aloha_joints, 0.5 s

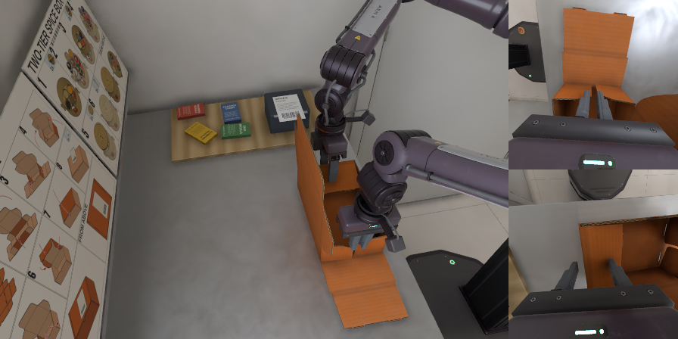R joints 105 48 -119 99 -64 13 141, 495 -216 932, 0 16 -99, 0 99 16, 57. L joints 107 7 -120 87 -61 16 80, 494 4 934, 3 -1 -100, 100 0 3, 12. Torso joints 756. Base. Camera 748 373 1653, -7 -65 -75, -99 16 -5
[1.866, 0.121, -2.102, 1.523, -1.073, 0.286, 1.400, 0.11, 1.828, 0.831, -2.069, 1.724, -1.119, 0.222, 2.467, 0.52, 0.756, 0.000, 0.000, 0.000]

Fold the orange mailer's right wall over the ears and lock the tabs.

[1.860, 0.114, -2.107, 1.517, -1.075, 0.289, 1.395, 0.13, 1.760, 0.698, -2.130, 1.662, -1.126, 0.103, 2.521, 0.16, 0.755, 0.000, 0.000, 0.000]
